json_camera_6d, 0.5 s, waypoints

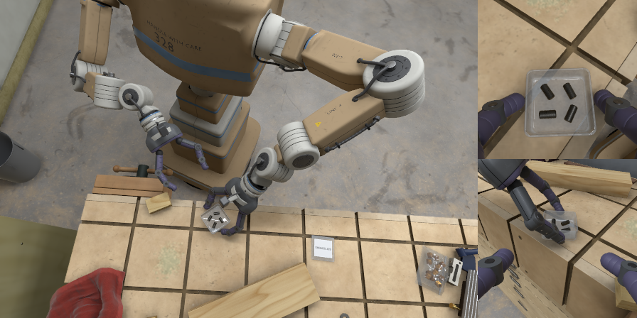R -131 43 691, 53 84 11, -80 54 -26, 80, tips 0 -48 146, 0 48 146. L -58 157 699, -57 61 55, -59 -77 24, 63, tips 0 42 146, 0 -38 147. Camera 733, 6 -35 -93
{"right": {"position": [-0.131, 0.043, 0.691], "rotation": [0.274, -0.053, -0.960, -0.801, 0.541, -0.258], "gripper": 0.080, "thumb": [0.000, -0.048, 0.146], "index": [0.000, 0.048, 0.146]}, "left": {"position": [-0.058, 0.157, 0.699], "rotation": [-0.575, 0.188, -0.797, -0.588, -0.771, 0.243], "gripper": 0.063, "thumb": [0.000, 0.042, 0.146], "index": [0.000, -0.038, 0.147]}}

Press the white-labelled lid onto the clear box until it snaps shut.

{"right": {"position": [-0.128, 0.050, 0.691], "rotation": [0.274, -0.053, -0.960, -0.801, 0.540, -0.259], "gripper": 0.080, "thumb": [0.000, -0.048, 0.146], "index": [0.000, 0.048, 0.146]}, "left": {"position": [-0.053, 0.150, 0.689], "rotation": [-0.572, 0.191, -0.798, -0.592, -0.769, 0.240], "gripper": 0.074, "thumb": [0.000, 0.046, 0.146], "index": [0.000, -0.045, 0.147]}}
